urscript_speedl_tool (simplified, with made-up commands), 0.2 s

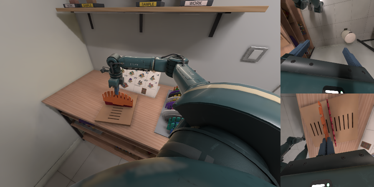R -149 402 482, -9 100 1, 16 1 99, 3. L -404 127 -147, -1 100 0, -71 0 -71, 110. Base. Head -45 41. Camera 585, 0 65 76, 100 0 0

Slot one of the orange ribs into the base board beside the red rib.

right: speedl(in_tool([0.029, 0.011, 0.097, 0.00, 0.00, 0.00]), a=5)
right: rq_move(255)
left: speedl(in_tool([0.000, 0.000, 0.000, 0.00, 0.00, 0.00]), a=5)
left: rq_move(0)
set_base([0.000, 0.000, 0.00])
set_head([0.00, 0.00])
